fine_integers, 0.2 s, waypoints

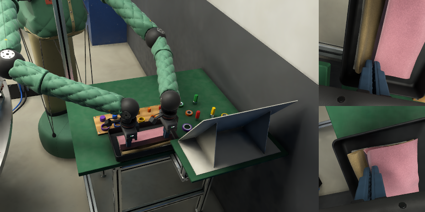R 963 -68 832, 0 0 -100, -96 29 0, 2. L 1015 108 832, 0 0 -100, -96 29 0, 2. Base. Camera 1679 -519 1771, -58 50 -64, 60 80 7
96307,-6760,83196,18742,-25169,-8,233,101462,10779,83232,18728,-25206,25,234,0,0,0

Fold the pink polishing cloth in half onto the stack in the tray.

97017,-6976,82573,18748,-25168,31,389,102212,10567,82532,18749,-25225,39,389,-6,9,-1
